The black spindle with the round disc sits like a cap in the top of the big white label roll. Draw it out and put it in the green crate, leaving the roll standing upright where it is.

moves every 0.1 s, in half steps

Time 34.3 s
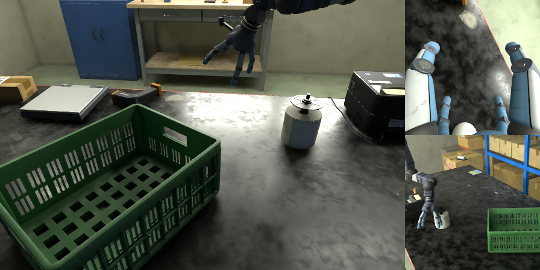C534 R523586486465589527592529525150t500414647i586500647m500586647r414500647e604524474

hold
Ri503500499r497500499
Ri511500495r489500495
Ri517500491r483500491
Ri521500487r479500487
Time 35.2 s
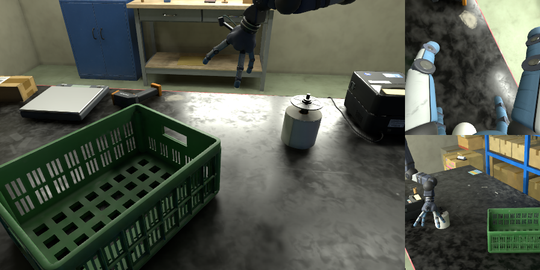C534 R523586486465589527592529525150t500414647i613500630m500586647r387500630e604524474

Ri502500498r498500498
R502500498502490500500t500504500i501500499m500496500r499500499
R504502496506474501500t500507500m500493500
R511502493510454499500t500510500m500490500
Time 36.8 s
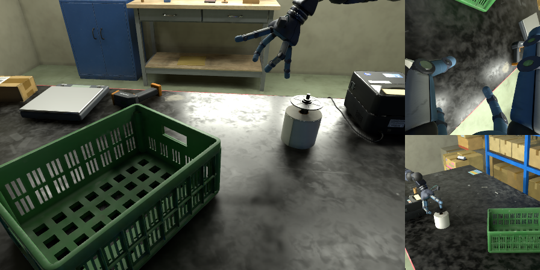C534 R547575464443581488478500598076t500449647i613500631m500540647r387500631e649523487

Rt500509500m500488500
Rt500509500m500494500
Rt500510499m500495499
Rt500511499
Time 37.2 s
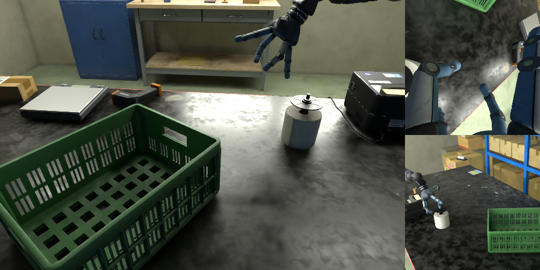C534 R547575464443581487479500598055t500460647i613500631m500532647r387500631e649523486

Rt500511500
Rt500502500i501500499m500494499r499500499 B502505500
Rt500499500i502500498m500501500r498500498 B505516500
Rt500502500m500500501 B510529500
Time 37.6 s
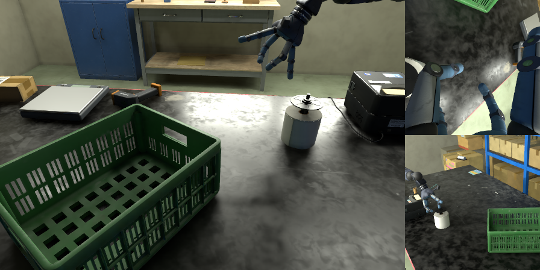C534 R551575462443581487479500598048t500465646i613500631m500529646r387500631e651523485

Rt500505499i502500498m500496499r498500498 B515541500
Rt500500501m500500501 B518550499
Rt500501500m500501500 B519555499
R502500500t500501500i503500497r497500497 B519555500
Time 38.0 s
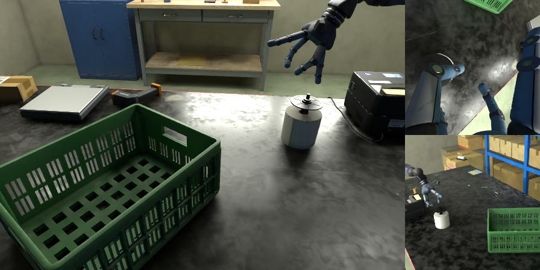C534 R572575452443581487479500598045t500468647i612500632m500529647r388500632e671523475

B517551500
B515543500
Ri504500496r496500496 B511533500
B507520500
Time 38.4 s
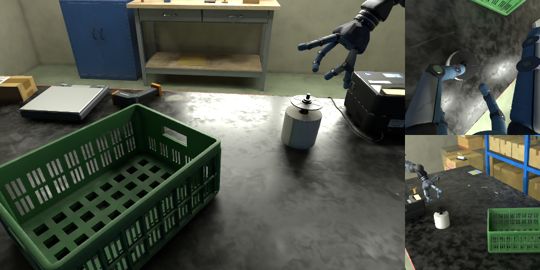C534 R589575443443581487479500598044t500470646i612500631m500530647r388500631e689523466

Ri503500498
hold
hold
hold
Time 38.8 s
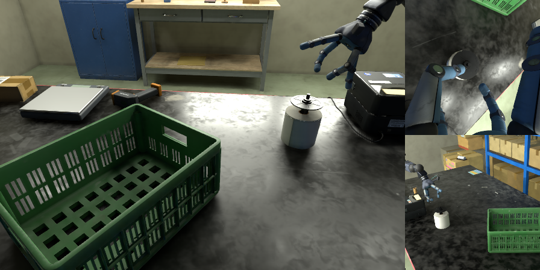C534 R589575443443581487479500598044t500470646i614500630m500530647r388500631e691523465

hold
R492516497
R485534492
R477548490500498500500
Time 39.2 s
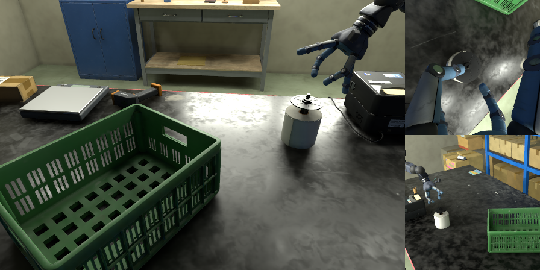C534 R587580442443581487479500598044t500470646i615500629m500530647r388500631e689524465

R473554489
R471552489
R477546492500498500500
R485538494
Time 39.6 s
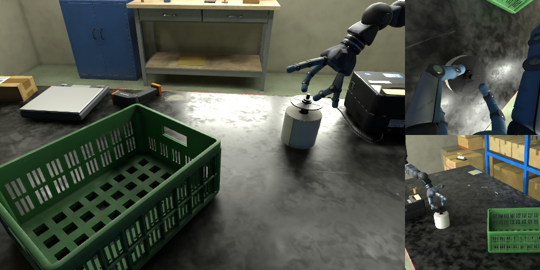C534 R581591440443581487477500597044t500470646i615500629m500530647r388500631e681525463

R492532497
R496528500
R500522500
R502516500
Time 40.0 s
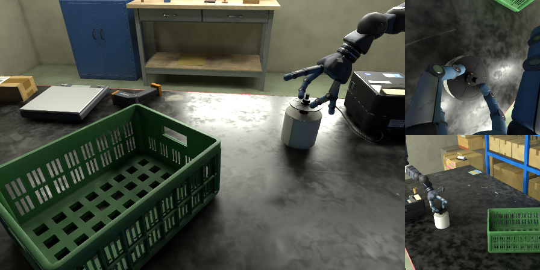C534 R580596440443581486477500597044t500470646i615500629m501530646r388500631e679526463

R502510500
R502500500m498500500
R502492500
R500490500
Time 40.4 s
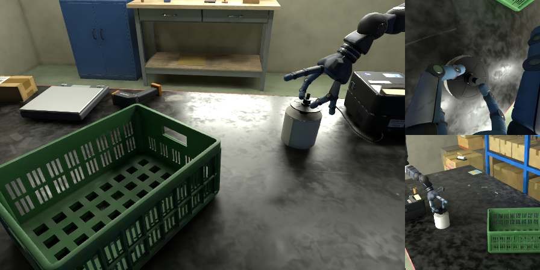C534 R581596440443581487477500597044t500470646i615500629m500530646r388500631e679526463

hold
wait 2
R500498500t500503500m500497500r498500498
Rt500504500m500496500
Rt500504500m500496500
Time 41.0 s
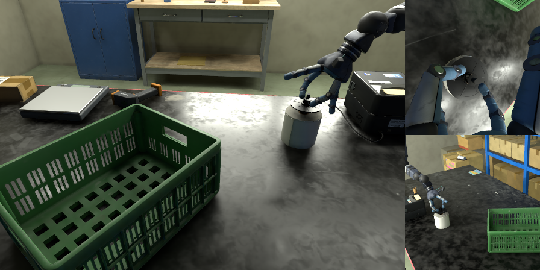C534 R581595440443581486477500597040t500472646i615500629m500528646r388500632e679526463

Rt500504500m500496500r497500497
Rt500504500m500496500
Rt500504500m500496500
Rt500504500m500495500
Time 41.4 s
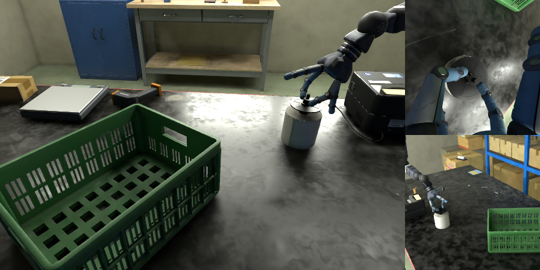C534 R581595440443581486477500597030t500477646i615500629m500523646r389500632e679526463

Rt500504500m500495500
Rt500504500m500495500
Rt500504500m500495500
Rt500504500m500495500
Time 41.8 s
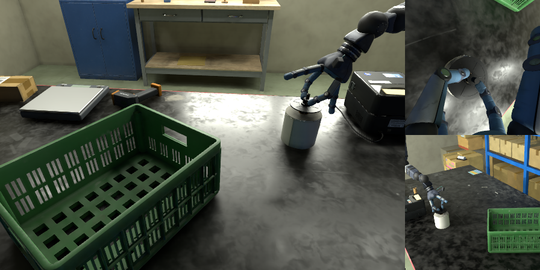C534 R581595440443581486477500597021t500482646i615500629m500518647r389500632e679526463

Rt500502499m500496498
Rt500507496i496500503m500489494r499500499
Rt500512493i494500505m500482489r502500502
Rt500513493i494500505m500481489r505500504
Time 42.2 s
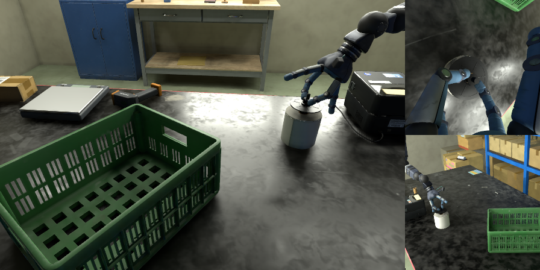C534 R581595440443581487477500597018t500483646i611500632m500516646r391500634e679526463

R500500500i494500505m500481490r506500504
Ri494500505r506500504
Ri493500505r506500504
Ri493500504r507500504
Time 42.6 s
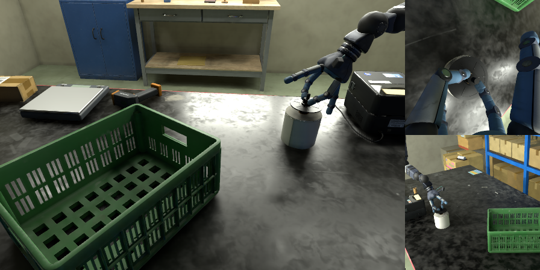C534 R581595440443581486477500597017t500483646i604500637m500516646r398500639e679526463

R500490500i493500504r507500504
R500474500i493500504
R500460500i493500504r505500503
R500450500i493500504r505500502
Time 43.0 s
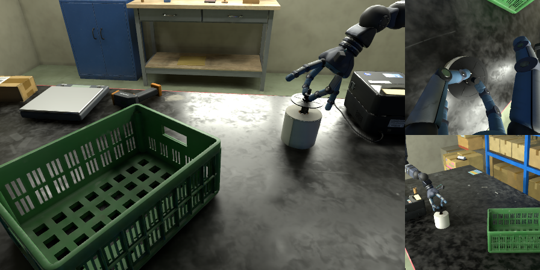C534 R581591440443581486477500597017t500483646i597500642m500516646r404500642e680526463

R500440500
R500432500
R498420500r502500501
R496410500502498502500
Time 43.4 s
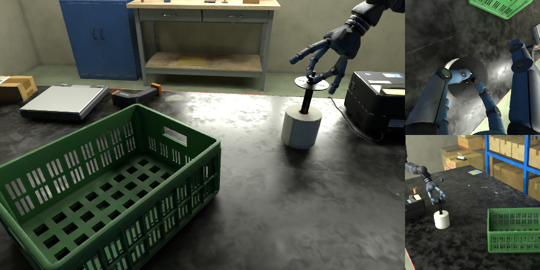C534 R581577440443581486477500597017t500483646i591500645m500516646r409500644e682525463

R481418492508488505500
R458442478517470510500
R441466468525458513500
R439486467527456511500
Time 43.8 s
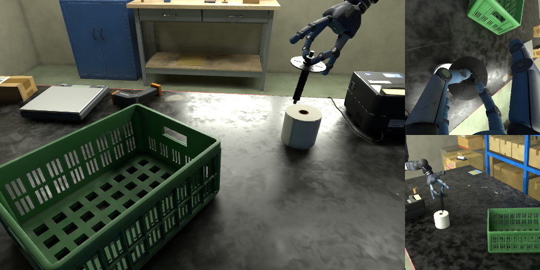C534 R573562436441579484459487590017t500483646i591500645m500516646r410500645e674526461

R439494465529456509500
R439496465529454509500
R441496464527454511500
R443496466527454511500
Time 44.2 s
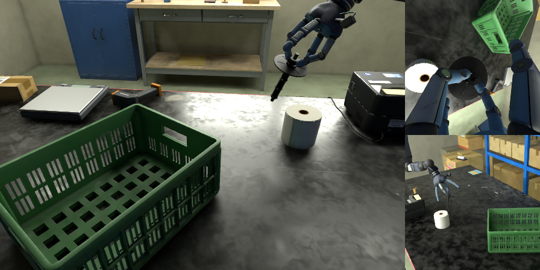C534 R560561428441578481433465566017t500483646i591500645m500516646r410500645e660526458

R444494462529454511500
R443492464527456511500
R446492462527456511500
R446492462527454511500
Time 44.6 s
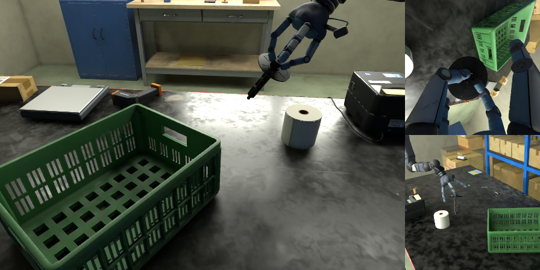C534 R547559420441578478420448531017t500483646i591500645m500516646r410500645e646524454

R448490460527454511500
R450488463527454511500
R452486461527454511500
R454484461525454513500
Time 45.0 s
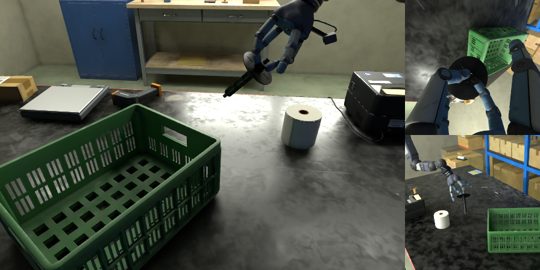C534 R536557411443578473421439490017t500483646i591500645m500516646r410500645e633519450

R456482461525454513500
R458480461525454513500
R458478459525454513500
R462478462525454513500
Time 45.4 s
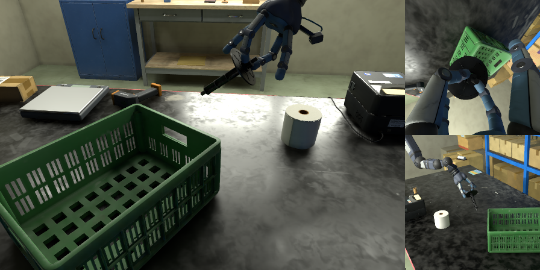C534 R526553402446578469438438452017t500483646i591500645m500516646r410500645e621512446

R464474460523452514500
R468472460523452514500
R470470463523454514500
R472468461522454516500
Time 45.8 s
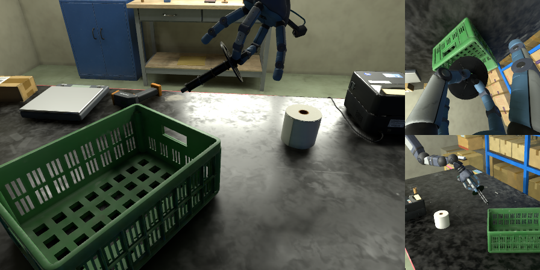C534 R519547393450578464467444424017t500483646i591500645m500516646r410500645e611503443

R476468461520454516500
R480468462519454514500
R483472470517462512500
R488478479511472509500
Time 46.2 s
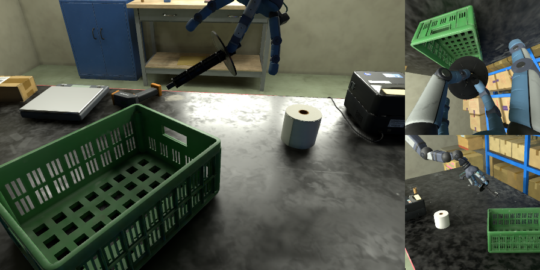C534 R514540385454579459501454411017t500483646i591500645m500516646r410500645e602492439

R495488487507482507500
R496494496
hold
R500498500
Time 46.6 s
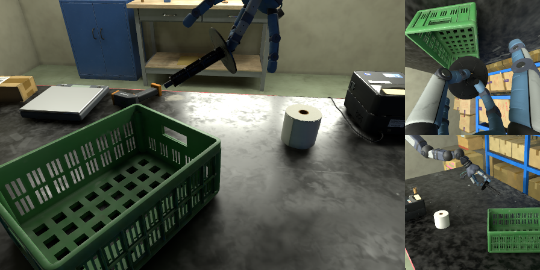C534 R514539383455579458509458410017t500483646i591500645m500516646r410500645e601490438

hold
hold
B501497500
B505490500
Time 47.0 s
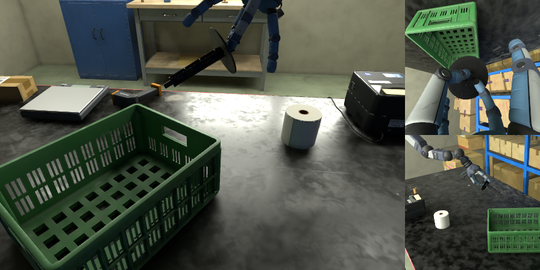C534 R513539383455579458509457410017t500483646i591500645m500516646r410500645e601490438

B511480500
B517469500
B522460500
B526453500
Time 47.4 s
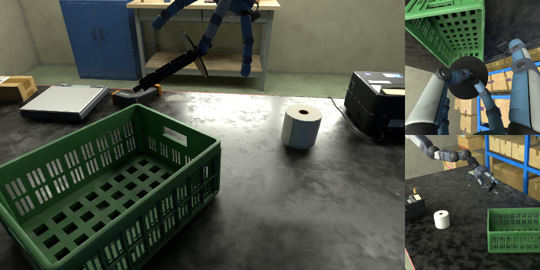C534 R498538377454579458509457410017t500483646i591500645m500516646r410500645e587490433

B529449500
B530445500
B531444500
B530446499
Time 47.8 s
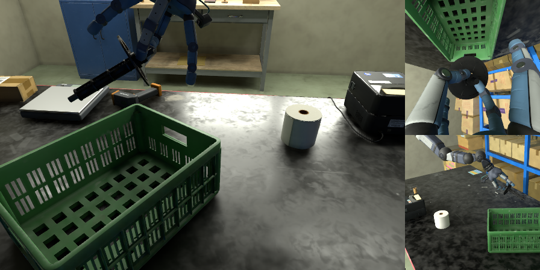C534 R472538367454579458509457410017t500483646i591500645m500516646r410500645e562490423

B528449499
B525454500
B521461500
B516470500
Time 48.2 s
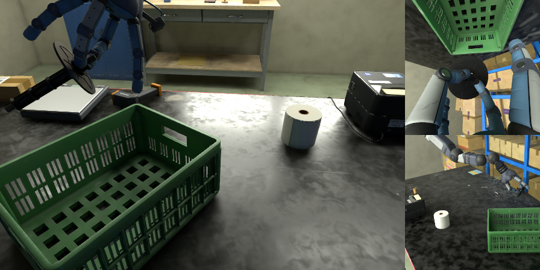C534 R451538360454579458509457410017t500483646i591500645m500516646r410500645e540490415

B511483500
B505496500
hold
hold
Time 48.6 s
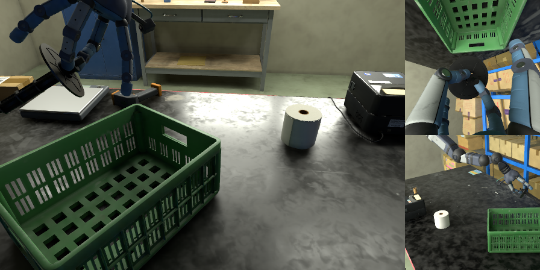C534 R449539358454579458509457410017t500483646i591500645m500516646r410500645e536490413

hold
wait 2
R500502500
R500510500e500510500
R500520500e500520500
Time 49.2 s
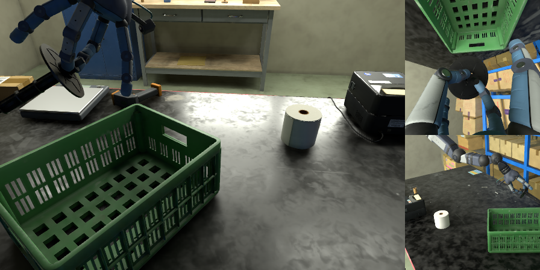C534 R449539358454579458509457410017t500483646i591500645m500516646r410500645e536491413

R500526500e500528500
R500532500e500534500
R500542500e500540500
R500550500e502542500
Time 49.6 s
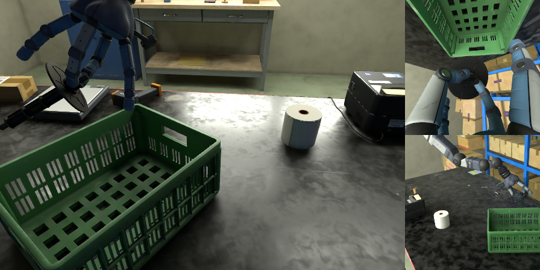C534 R449547358454579458509457410017t500483646i591500645m500516646r410500645e536498413

R500546500e502542500
R500542500e500542500
R500542500e500542500
R500540500e500540500
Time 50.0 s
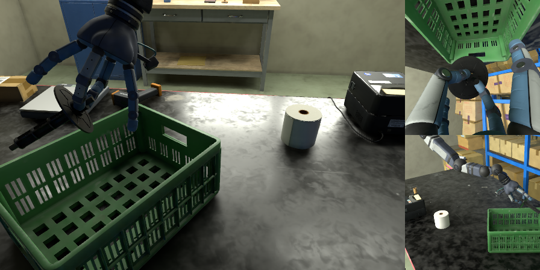C534 R449557358454579458509457410017t500483646i591500645m500516646r410500645e536508413

R500538500e500540500
R500538500e500540500
R500538500e500540500
R500540500e500540500
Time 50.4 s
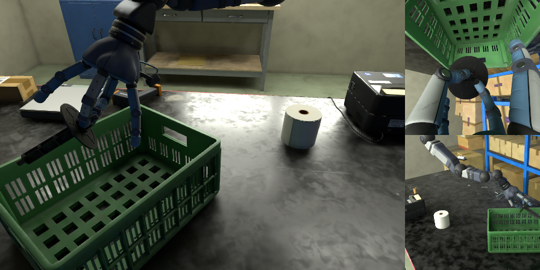C534 R449565358454579458509457410017t500483646i591500645m500516646r410500645e536516413

R500540500e500540500
R500538500t500513493m499482490e500540500
R500540500e500540500
R500540500e500540500
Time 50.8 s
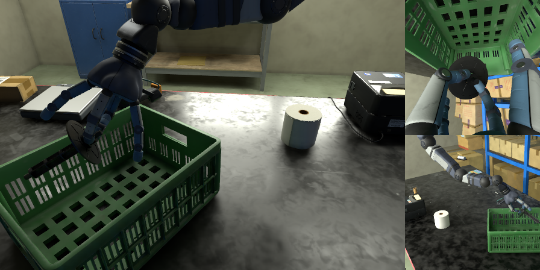C534 R449575358454579458509457410017t500483646i591500645m499516646r410500645e536525413

R500538500e500540500
R500538500e500540500
R500538500e500540500
R500540500e500540500
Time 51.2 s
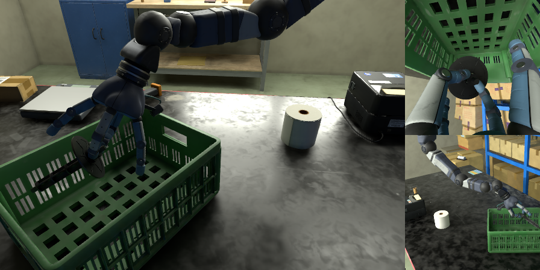C534 R449583358454579458509457410017t500483646i591500645m499516646r410500645e536534413

R500540500e500540500
R500540500e500540500
R500538500e500540500
R500540500e500540500
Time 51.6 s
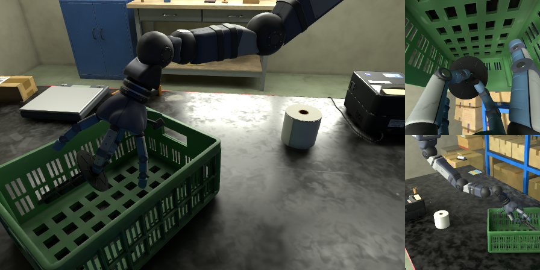C534 R449591358454579458509457410017t500483646i591500645m499516646r410500645e536543413

R500540500e500540500
R500538500e500540500
R500538500e500540500
R500538500e500540500
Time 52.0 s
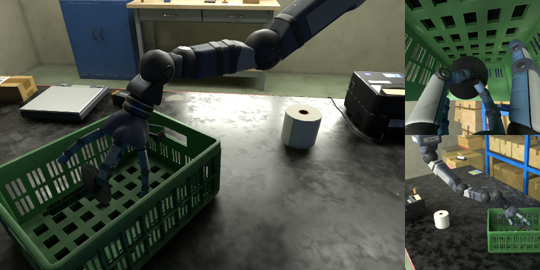C534 R449601358454579458509457410017t500483646i591500645m499516646r410500645e536551413

R500534500e498538500
R500524500e498536502
R498514500e498524500
R498508500
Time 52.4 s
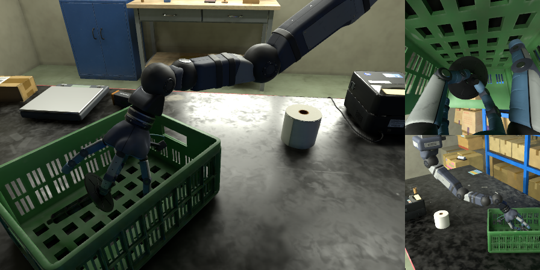C534 R449606358454579458509457410017t500483646i591500645m499516646r410500645e536559413

hold
hold
hold
R502518502
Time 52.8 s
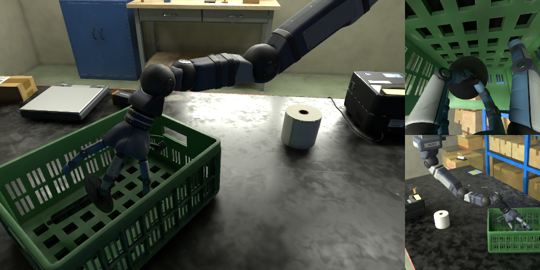C534 R449607358454579458509457410017t500483646i591500645m499516646r410500645e536559413

R502532504
R502536502
R500530502
R500522500m501482490
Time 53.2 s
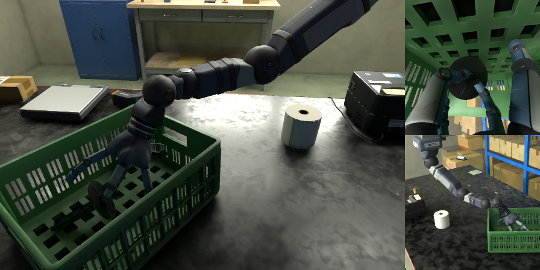C534 R449613358455579458509457410017t500483646i591500645m499516646r410500645e536560413

R502516500
hold
R500504500
hold
